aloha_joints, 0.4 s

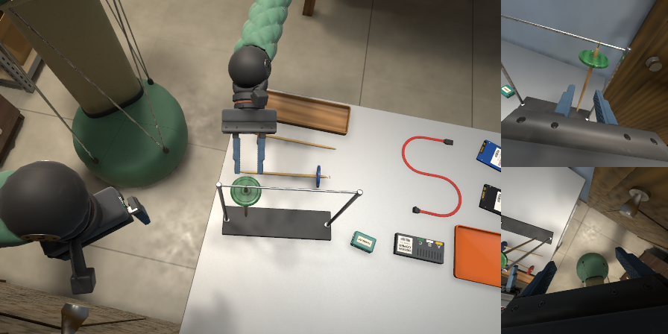R joints 67 26 -60 100 -109 112 -116, 780 -44 1150, 0 0 -100, 0 -100 0, 110. L joints 15 50 -29 122 30 -36 23, 751 232 1033, 81 -46 -36, -50 -87 0, 36. Torso joints 822. Camera 985 96 1758, -30 18 -94, 49 87 1
[0.257, 0.864, -0.502, 2.129, 0.526, -0.632, 0.394, 0.33, 1.164, 0.459, -1.040, 1.748, -1.899, 1.949, -2.016, 1.00, 0.822]

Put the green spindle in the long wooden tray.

[0.258, 0.852, -0.507, 2.118, 0.519, -0.609, 0.383, 0.33, 1.164, 0.459, -1.040, 1.748, -1.899, 1.949, -2.016, 1.00, 0.822]
